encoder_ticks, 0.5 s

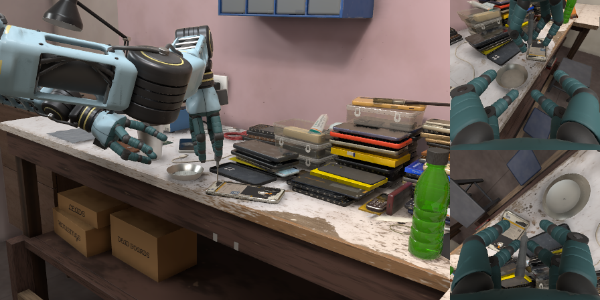R joints 74 27 -69 74 -116 101 165, 575 -179 788, 6 -13 -99, 55 83 -8, 44, tips 19 -30 131, 19 30 131, -19 10 129, -19 -14 131. L joints 61 37 -86 108 -154 25 -48, 514 -62 777, 52 -74 -42, -82 -57 0, 87, tips 19 52 131, 19 -51 131, -19 -18 131, -19 18 131. Torso joints 541. Camera -100 -897 1070, 68 68 -27, 71 -71 1
2890,2351,1268,2885,727,3202,3923,44,19,-30,131,19,30,131,-19,10,129,-19,-14,131,2739,2470,1069,3276,294,2330,1503,87,19,52,131,19,-51,131,-19,-18,131,-19,18,131,541

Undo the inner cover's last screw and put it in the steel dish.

2891,2350,1268,2884,726,3202,3923,44,19,-30,131,19,30,131,-19,-5,122,-19,4,123,2739,2470,1069,3277,293,2331,1503,86,19,51,131,19,-51,131,-19,-18,130,-19,18,130,541
